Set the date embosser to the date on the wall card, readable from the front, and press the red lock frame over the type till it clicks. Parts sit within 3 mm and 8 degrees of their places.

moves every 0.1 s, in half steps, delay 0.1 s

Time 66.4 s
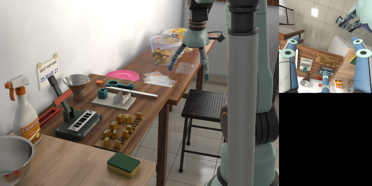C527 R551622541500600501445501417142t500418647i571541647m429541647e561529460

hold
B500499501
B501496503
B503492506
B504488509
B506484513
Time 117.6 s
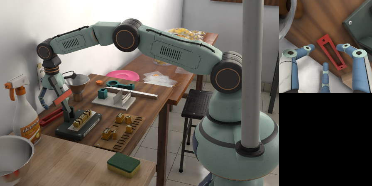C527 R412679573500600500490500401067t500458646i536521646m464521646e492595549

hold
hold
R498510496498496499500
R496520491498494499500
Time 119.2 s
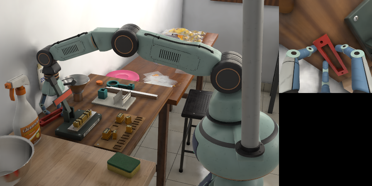C527 R411686572501600499491499400054t500466647i533520647m471517646e491600549

R500466504t500505498i489493497m508496497
R501448510t500509497i484490495m512493496
R501438514
R501442514t500510497i485490495m510496497
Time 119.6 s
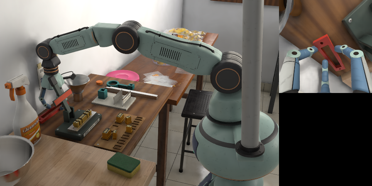C527 R411675574501600499491499400045t500469646i530519646m476511645e492595550

R502456513i485489495m509499498
R500476507i485487494m508501498
Ri487487495m507502498
R500500500
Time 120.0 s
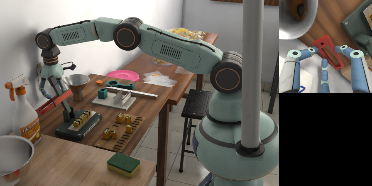C527 R411669576501600499491499400043t500470645i530519646m477510645e493594551

Ri487487495m508503498
R500496500
R499482502499500502500
R500468504498500503500i486486495m507503499
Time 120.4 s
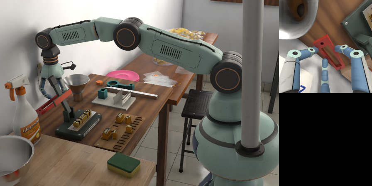C527 R411668576501600499491499400043t500470645i531519647m478510644e493594551

R504458505490500513500
R509452508482500522500
R517454510477500526500t500508498i483490495m507498497
R522460511476500528500
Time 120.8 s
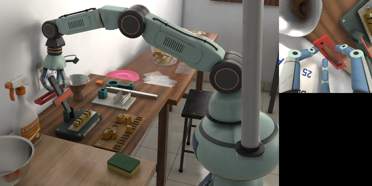C527 R412659577489599490492489401043t500471645i532518647m479511645e498583553

R522464511480500525500
R522470511484502518500t500507498i486489495
R513484506492500509500t500505498i488489495m505502498
Rt500504499i489489496m504503499
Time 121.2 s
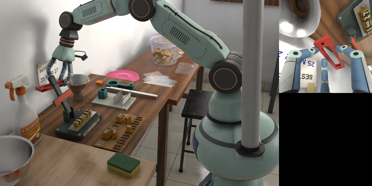C527 R417652579473594477495475403042t500471645i530520647m478508644e507569556

R500500500i490490497m503504500
Ri489489496m504504499
R502500504t500506498m505504499
R512500519
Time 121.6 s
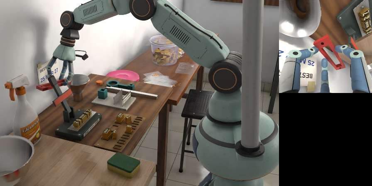C527 R417652579473593477495475403043t500470646i531519647m479509644e508568557

R523498535i489489496m504504500
R541492548
R558486552t500507498i487488495m505503499
R571476529502498501500
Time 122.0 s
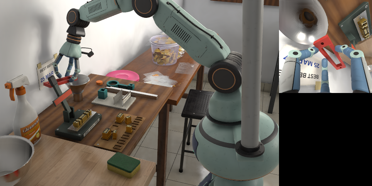C527 R423651587473593477495475403043t500471645i531519647m479509644e511566559

R580468500504494500500t500506498i488488495
R576468467508492502500i489488496m504504500
R567478445510488504500t500505499m503504500
R549500427512486503500i487492496m502501499
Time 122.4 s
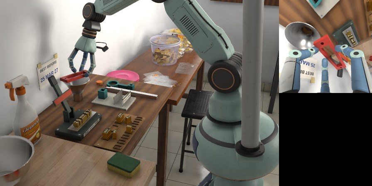C527 R442644583472594480502480402043t500471646i532519647m479510644e525549553

R533524419512486503500t500504499m502501499
R518542417512486503500i488492496
R509552421512486503500t500503499i490492497m502502500
R503556427511486502500i491491497m502503500
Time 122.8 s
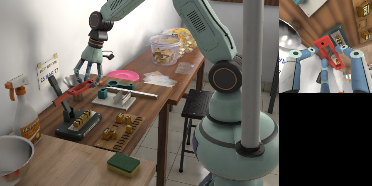C527 R446651568471595486511489401043t500471646i530520647m478509644e529544546

R501556433509488501500
R502552447506492501500t500504499m503503500
R501546463504496500500t500505498i490491497m504502499
R500536481502498501500i489490497
